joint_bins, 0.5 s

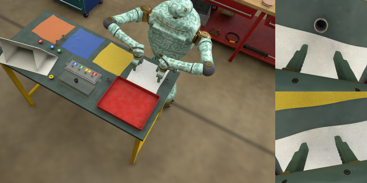R joints 108 35 -102 121 120 -96 22, 416 -116 887, -1 0 -100, -100 -3 1, 57. L joints 113 29 -107 119 120 -90 27, 411 94 887, -2 0 -100, 100 5 -2, 56. Torso joints 246. Base. Camera 1400 309 2271, -49 -19 -85, -49 87 9

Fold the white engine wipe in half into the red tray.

115 127 124 125 111 134 126 132 115 127 124 125 112 133 126 129 128 128 128 128
